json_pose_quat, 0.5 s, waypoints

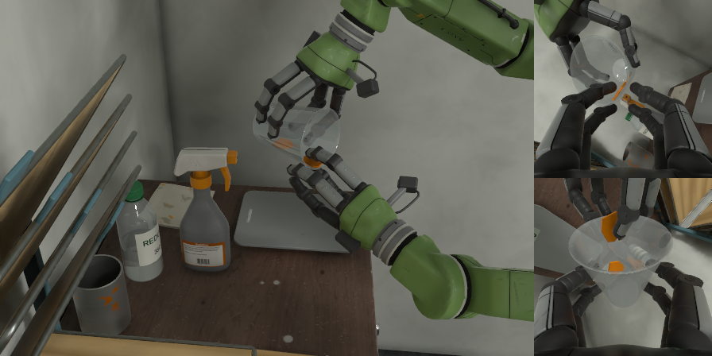R 518 -118 261, 52 15 -84, 59 65 48, 65, tips 18 -41 146, 18 40 147, -18 36 146, -18 -37 146. L 485 -66 219, 75 -62 25, -9 -47 -88, 18, tips 18 17 147, 18 -17 146, -18 -16 147, -18 16 147. Camera 468 644 659, 9 -84 -54, -99 -10 0
{"right": {"position": [0.518, -0.118, 0.261], "rotation": [0.219, 0.380, 0.881, 0.177], "gripper": 0.065, "thumb": [0.018, -0.041, 0.146], "index": [0.018, 0.040, 0.147], "middle": [-0.018, 0.036, 0.146], "ring": [-0.018, -0.037, 0.146]}, "left": {"position": [0.485, -0.066, 0.219], "rotation": [0.177, -0.373, 0.485, -0.771], "gripper": 0.018, "thumb": [0.018, 0.017, 0.147], "index": [0.018, -0.017, 0.146], "middle": [-0.018, -0.016, 0.147], "ring": [-0.018, 0.016, 0.147]}}

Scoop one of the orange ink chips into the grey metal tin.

{"right": {"gripper": 0.050, "thumb": [0.018, -0.035, 0.146], "index": [0.018, 0.031, 0.146], "middle": [-0.018, 0.027, 0.145], "ring": [-0.018, -0.028, 0.145]}, "left": {"position": [0.483, -0.064, 0.219], "rotation": [0.179, -0.370, 0.485, -0.772], "gripper": 0.010, "thumb": [0.018, 0.011, 0.147], "index": [0.018, -0.013, 0.146], "middle": [-0.018, -0.010, 0.147], "ring": [-0.018, 0.010, 0.147]}}
